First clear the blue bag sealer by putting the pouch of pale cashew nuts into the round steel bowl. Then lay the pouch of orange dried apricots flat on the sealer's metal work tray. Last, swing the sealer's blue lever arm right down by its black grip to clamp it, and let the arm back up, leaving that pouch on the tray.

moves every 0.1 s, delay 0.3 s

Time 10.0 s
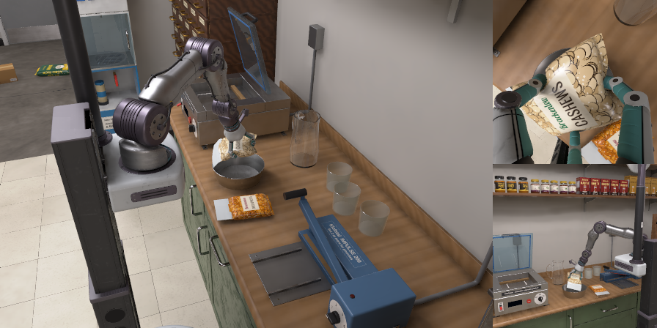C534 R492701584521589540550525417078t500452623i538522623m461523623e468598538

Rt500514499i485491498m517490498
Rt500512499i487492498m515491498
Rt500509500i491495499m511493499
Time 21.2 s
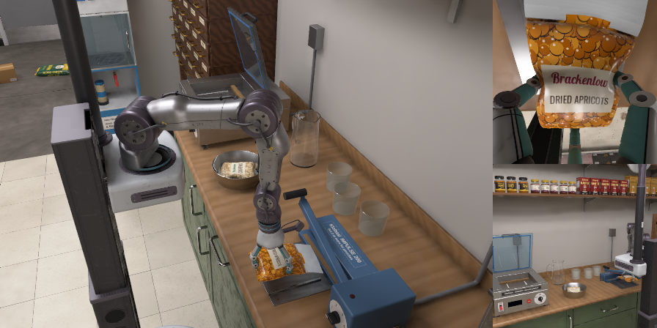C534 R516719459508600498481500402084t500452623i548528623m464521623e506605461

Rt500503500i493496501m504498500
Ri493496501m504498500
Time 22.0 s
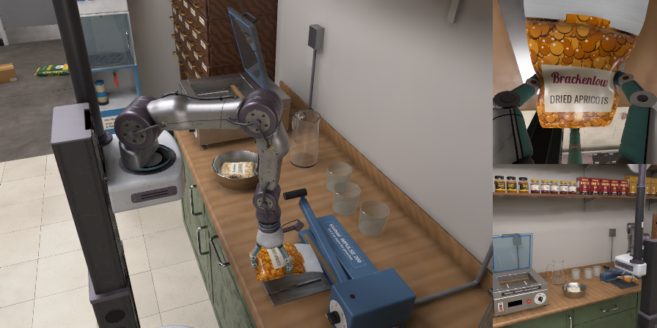C534 R515719460508600498481500402087t500450623i549528623m463522623e506605461

R517506506501500503500
R515508505t500506500i489494500m508496499
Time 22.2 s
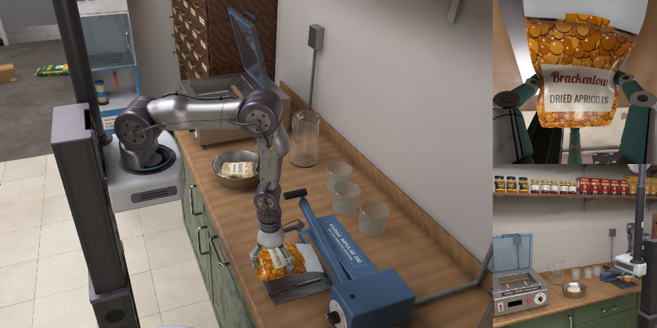C534 R516720460508600498481500402087t500450623i549529623m463522623e506605461

R513509504t500504500i491495500m506497499
R509511503i492496501m505497500
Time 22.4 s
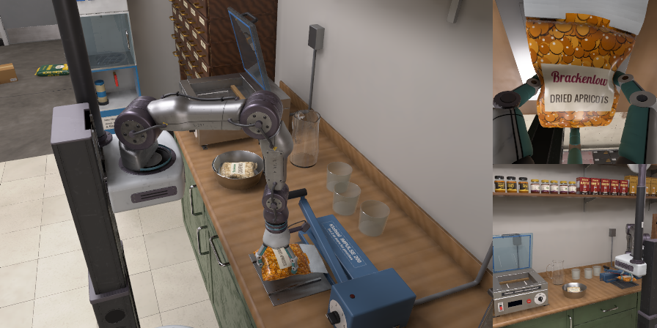C534 R520721461504600499481500402084t500452623i548528623m464521623e507607463

R506512502t500503500i493496501m504498500
R503511501i493496501m504498500
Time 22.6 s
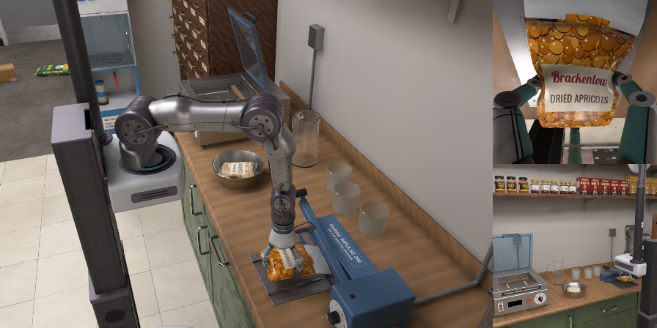C534 R523723463503600500481500402083t500452623i548527623m464521623e507610464

R502511501t500503500i493496501m504498500
R501507500
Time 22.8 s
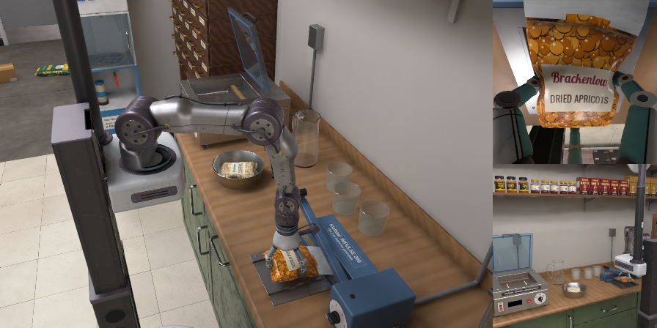C534 R525725463503600500481500402084t500451623i548528622m464521623e508613465

Rm504498500
Rt500505500i491495501m506497500
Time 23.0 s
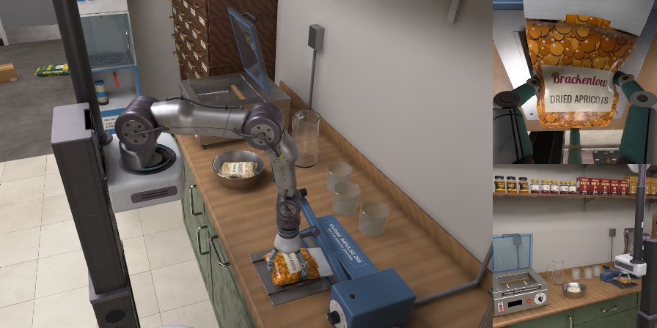C534 R527728464503600500481500402086t500450623i549528622m463521623e508616465

Rt500506500i490494501m507496499
Rt500507500i488493501m509495499
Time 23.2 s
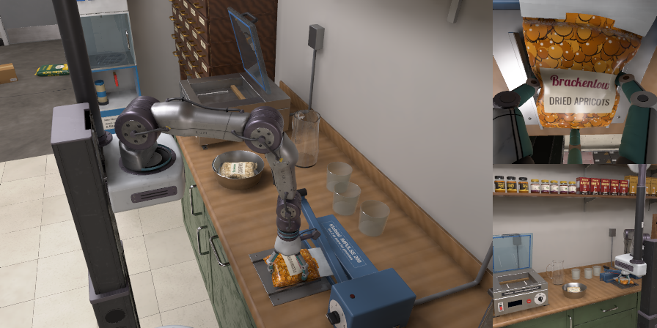C534 R527730464503600500481500402087t500450623i549528622m462522623e508618466

R500500500
R500499500t500503501i491495502m504498501
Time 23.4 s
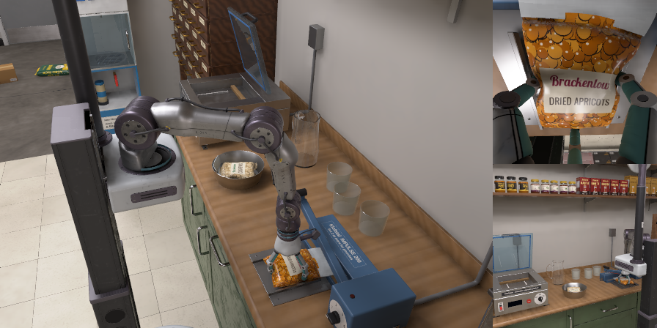C534 R527730464504600499481500402087t500450623i549528622m462522623e508618466

R500497500t500495501i498499501m494504501
R500488500500500500500t500488500i504502501m485508500
R499478500500499498500t500489499i504502500m485508499
R496473500499498496500t500491499i503502500m488507498
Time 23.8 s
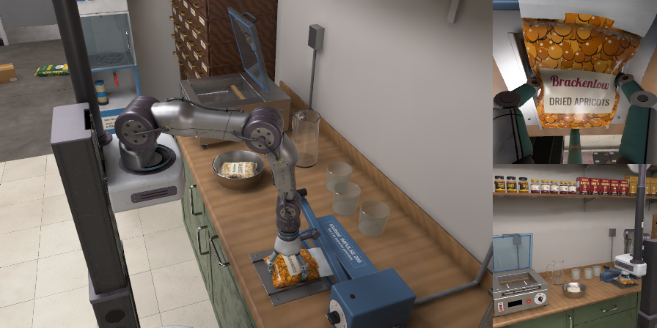C534 R527730464504600499481500402084t500452623i548528622m463521623e508618466

R494474501499497495500t500496500m493504499
R495483501t500499500i501500500m498501500
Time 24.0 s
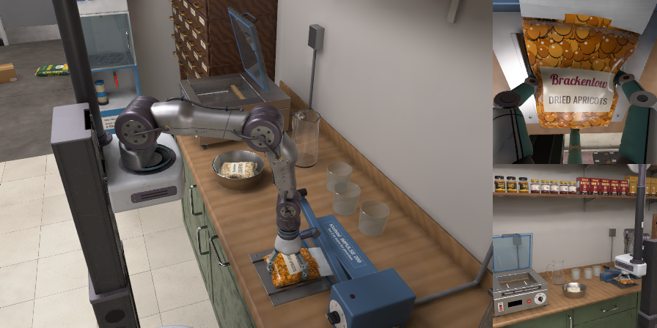C534 R527729464504600499481500402093t500447624i550529623m458524624e508616466

R497494500500499499500t500501500m501499500
hold
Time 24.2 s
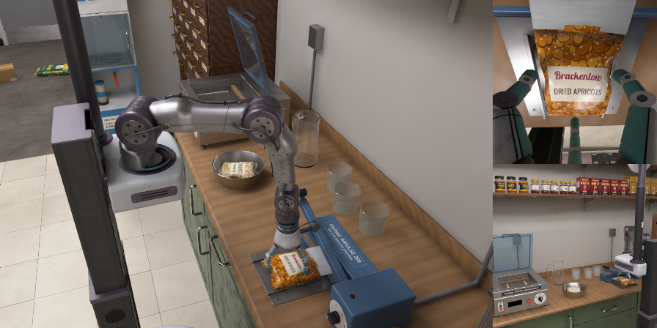C534 R527722464507600499482500402109t500438623i553531623m447530623e507610466

R500500499t500501500
hold
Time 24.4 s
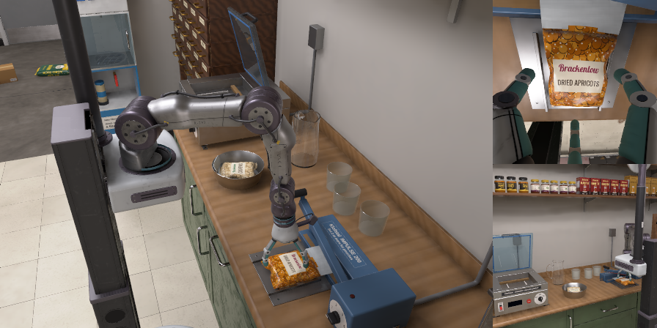C534 R526718464510600499484500401113t500437623i554531623m444532623e507605466

hold
hold
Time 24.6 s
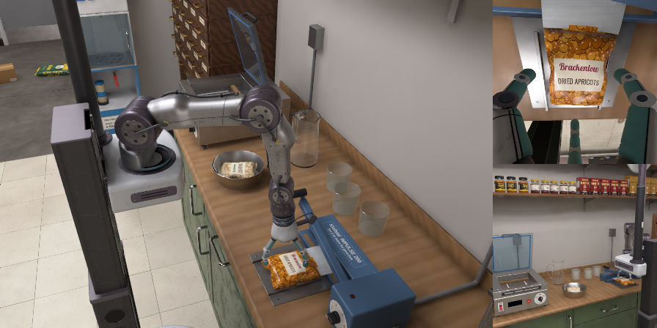C534 R526718464510599499484500401112t500438623i554531623m446531623e507605466

R496489504499493495500t500502500i497498500m503498500
R492477509497486490500t500512500i489493500m511493500
